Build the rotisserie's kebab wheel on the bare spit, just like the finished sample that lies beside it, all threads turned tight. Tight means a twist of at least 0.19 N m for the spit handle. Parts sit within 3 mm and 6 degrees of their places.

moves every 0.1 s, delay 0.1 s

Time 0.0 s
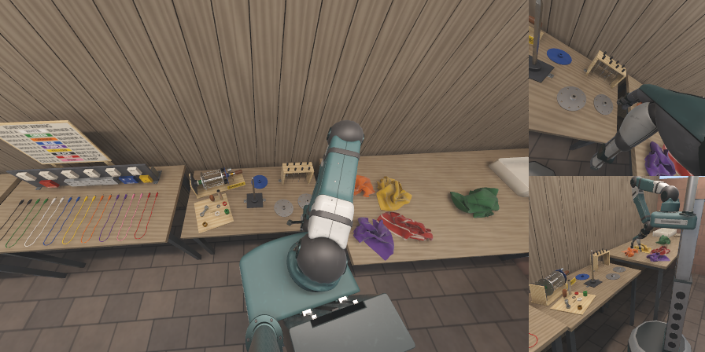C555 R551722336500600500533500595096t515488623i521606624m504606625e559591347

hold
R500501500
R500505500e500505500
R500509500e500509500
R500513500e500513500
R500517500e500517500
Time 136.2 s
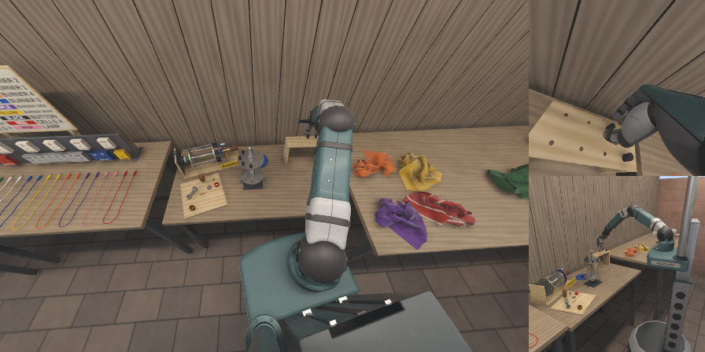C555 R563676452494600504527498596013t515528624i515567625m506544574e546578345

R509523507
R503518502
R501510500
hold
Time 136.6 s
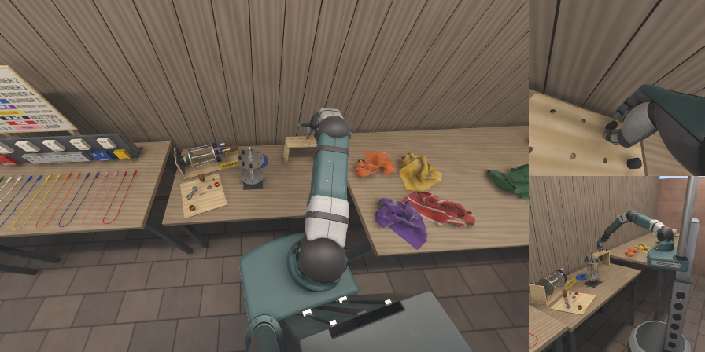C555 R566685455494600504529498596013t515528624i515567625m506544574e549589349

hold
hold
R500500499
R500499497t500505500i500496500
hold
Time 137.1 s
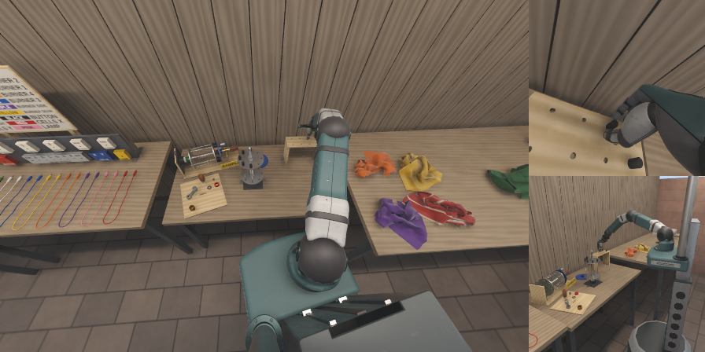C555 R567686455494600505529497596013t515528624i515567625m506544574e549589349

Rt500505500i500495500
Rt500505500i500495500
Rt500504500i500495500
Rt500504500i500495500
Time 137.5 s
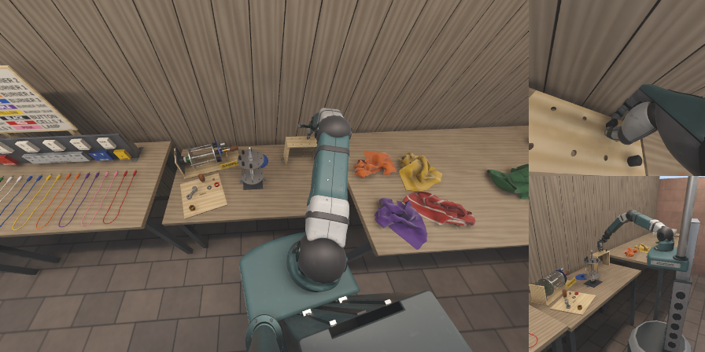C555 R567685454494600505529497596004t515533624i515561625m506544574e549588349

Rt501503499i501497499
Rt501507497i501492497m500500498
Rt501512495i502488495m500500497
Rt501513496m500500497
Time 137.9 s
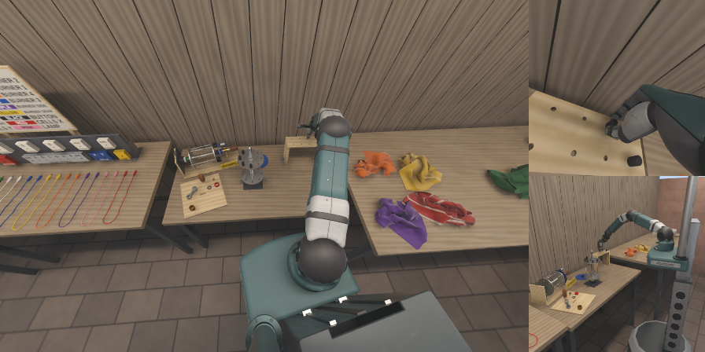C555 R567685454494600505529497596002t515535624i516559625m506544574e549588349

Ri502489496m500500497
Rm500500497
Rm500500497
Rm500500497
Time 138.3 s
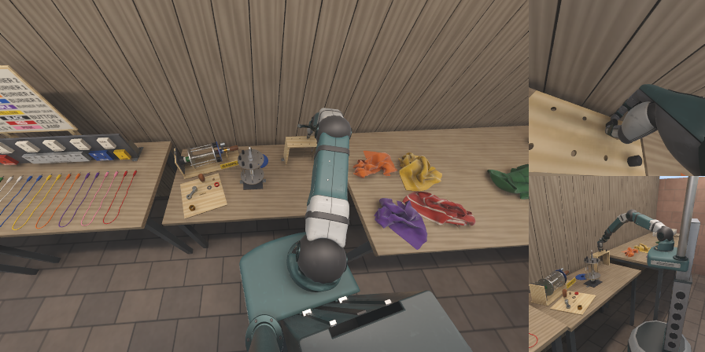C555 R567685454494600505529497596001t515535624i516559625m506544570e549588349

hold
R501498500m500500497
R501488500
R500476500m500500497
R500462500
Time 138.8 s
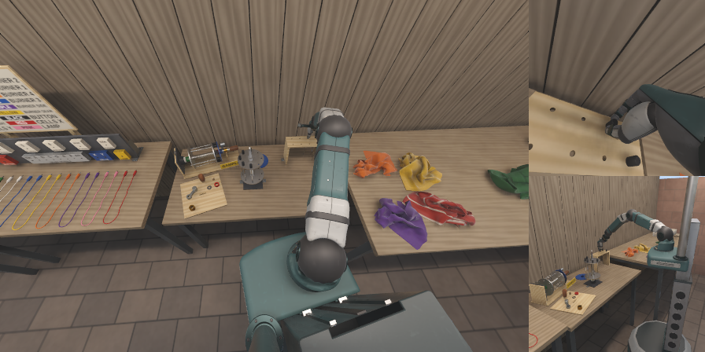C555 R567683454494600505529497596001t515535624i516559625m507544566e549587348

R500452499m500501497
R500446499500500500500
R500445500
R500445500
